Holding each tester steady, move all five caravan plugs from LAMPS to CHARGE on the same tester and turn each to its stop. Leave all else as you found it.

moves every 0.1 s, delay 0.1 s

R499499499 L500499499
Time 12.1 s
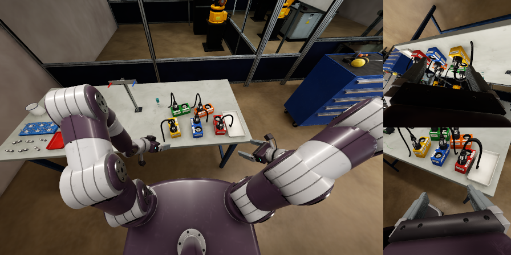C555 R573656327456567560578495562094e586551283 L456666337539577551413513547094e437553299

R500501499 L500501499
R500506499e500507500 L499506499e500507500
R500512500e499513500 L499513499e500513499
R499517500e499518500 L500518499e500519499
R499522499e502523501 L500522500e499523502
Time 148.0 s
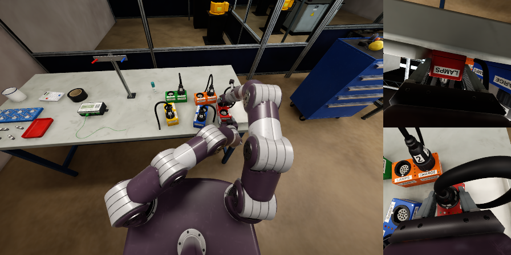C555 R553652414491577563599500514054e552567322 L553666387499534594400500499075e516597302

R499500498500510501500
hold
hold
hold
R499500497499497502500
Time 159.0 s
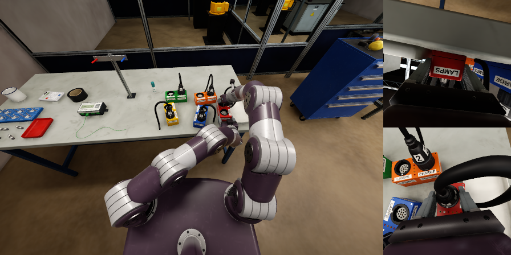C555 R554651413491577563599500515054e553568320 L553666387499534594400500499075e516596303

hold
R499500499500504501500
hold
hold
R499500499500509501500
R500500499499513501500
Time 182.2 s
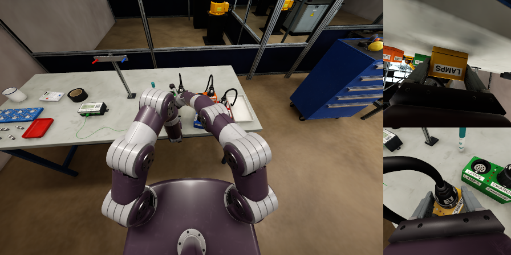C555 R459651405437564543557500582066e521590322 L465666382478550584403500474079e474570318

R499499497500476501500
R500499497500480501460
R501499498500488501460
R501498498500495501460
R501499499501499500490
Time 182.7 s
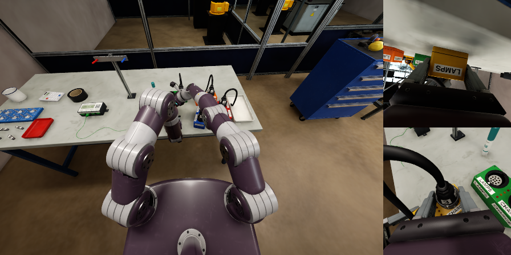C555 R459651405426564520527500596054e523598329 L465666381477550584403500474079e474570318

R500499499501502500490
R500499500500508500490
R501499500500516500500
R501500501501522500500
R501500500501525500500
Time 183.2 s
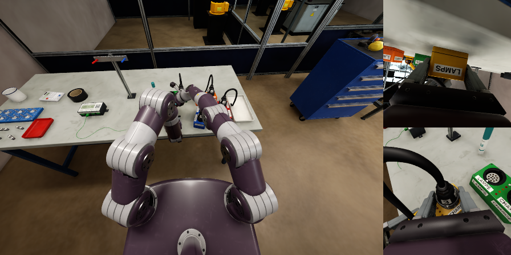C555 R459652405430564532542500591054e522592324 L465666382478550584403500474079e474570318

R502500500500524500500
R502500500500520500500
R502499500500511500500
R502499500500504500512
hold
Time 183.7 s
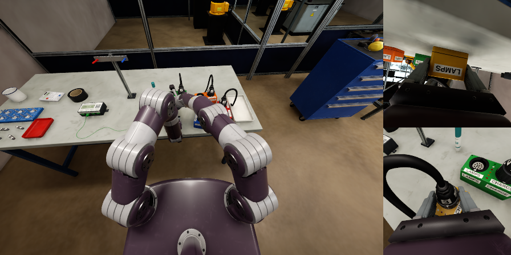C555 R460652406443563553569501573057e519586318 L465666382478550584403500475079e474570319

hold
hold
R499499498500498500500
R499499498500492500500
R499499498500484500500e507515509 Le500500501
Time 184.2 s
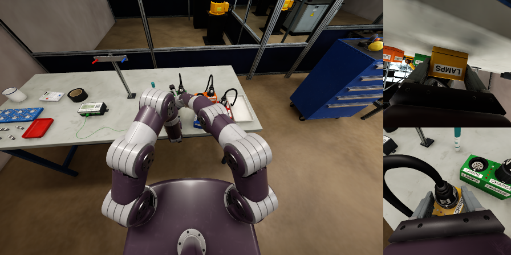C555 R460652406441564550566501576066e520587319 L465666382478550584403500474079e474570318

R499499498500478500500
R500499498500475500500
R500499497501476500500
R500499497500480501460
R500499498500488501460
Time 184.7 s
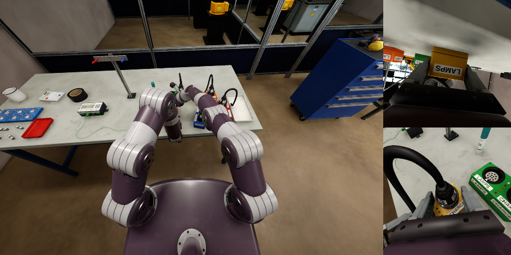C555 R459651405427564523530500595060e523597328 L465666381478550584403500474079e474569318

R500500498500495501460
R500500498500499500490
R500500499500502500490
R501500499500508500490
R501500500500516500500
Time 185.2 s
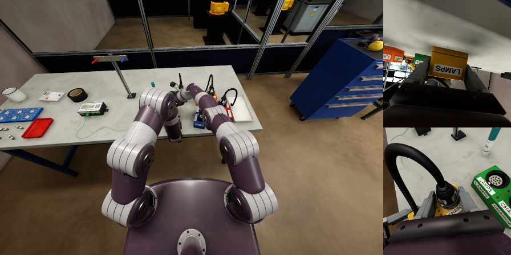C555 R459652405427564523531500595054e523598328 L465666382478550584403500474079e474569319

R501501500500522500500
R501501500500525499500
R502501501500526499500
R502501501500526499500
R502500500500525499500
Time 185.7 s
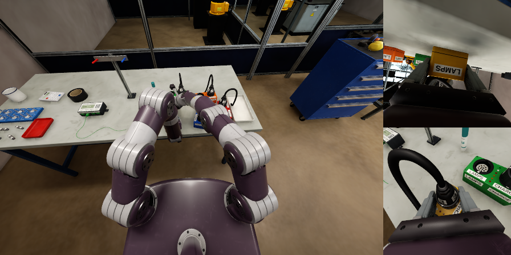C555 R460652406443563552567500574054e519587318 L465666382479550584403500475079e474569319

R502500500500522499500
R502499500500514500500
hold
hold
L500499499500498500515
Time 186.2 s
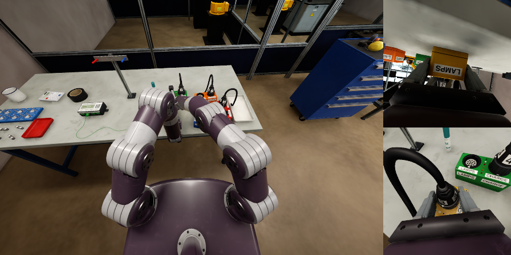C555 R460652406453564561579500561054e516583316 L465666382479550584403500476079e474569319

hold
hold
hold
L500498498
L502494490
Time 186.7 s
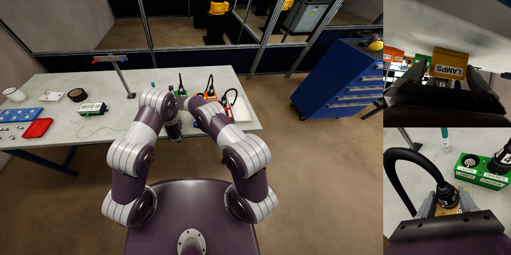C555 R460652406454564562581500559054e515582316 L465666381478550584403500474094e474569318

L505489481
L506486476
L507485475
L506487479
L504489483
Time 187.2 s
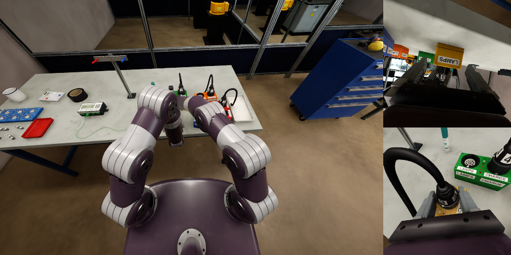C555 R460652406454564562581500559054e515582317 L468659370478550584403500474094e477562311

L502494490
hold
hold
hold
R500499499500500500522
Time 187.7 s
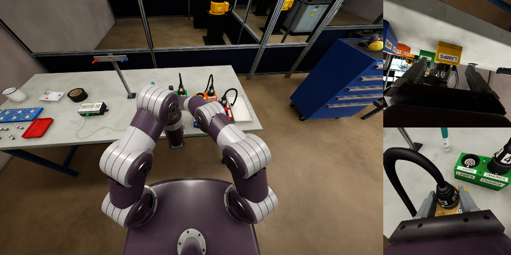C555 R460652406454564562581500559054e515582316 L468658368478550584403500474094e478561309

hold
hold
hold
R502497497
R508490490 L500497497
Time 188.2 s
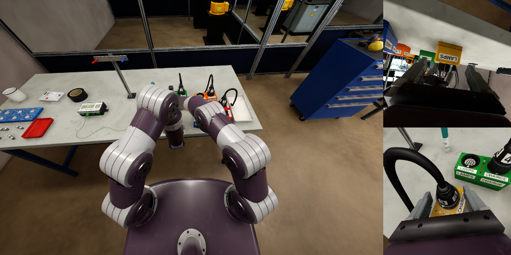C555 R460652406454564562581500559076e515582316 L468658368478550584403500474094e478561309

R514481483 L499495494
R520475481 L498494491501501499500
R525473482500499501518 L498493490
R525473483 L500493492500500500500
R524472482 L501494492
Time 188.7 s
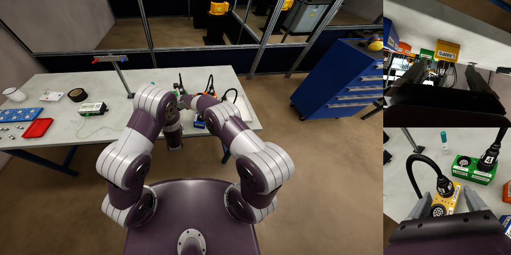C555 R471640397453563562580501559094e524572305 L467655365479550584403501475094e477558307

R523469476499500499500 L502494492500499501500
R522467470 L502494491
R517472472 L502495492
R511480479499501499500 L501496494
R506490490
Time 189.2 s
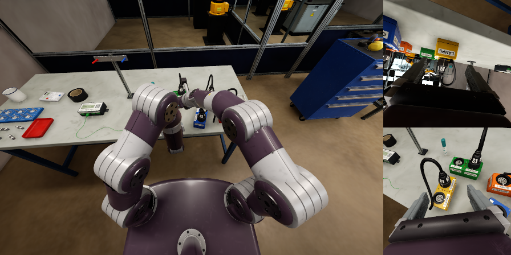C555 R480626385454563563581500559094e531560294 L468653361478550584403500474094e478556304

hold
R500500499
hold
hold
hold
